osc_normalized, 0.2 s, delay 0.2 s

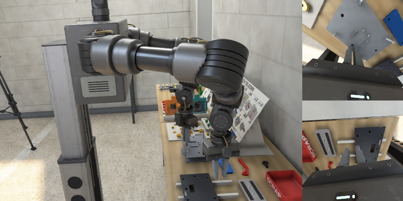R 438 -279 95, 0 0 -100, -98 -19 0, 19. L 363 29 75, 0 0 -100, 51 -86 0, 7. Base. Camera 232 -1069 637, -1 95 -32, 100 -1 -6

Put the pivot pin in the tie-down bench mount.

[0.000, 0.000, 0.000, 0.000, 0.000, 0.000, 0.65, 0.002, 0.006, -0.014, 0.000, 0.000, 0.000, 1.00, 0.000, 0.000, 0.000]
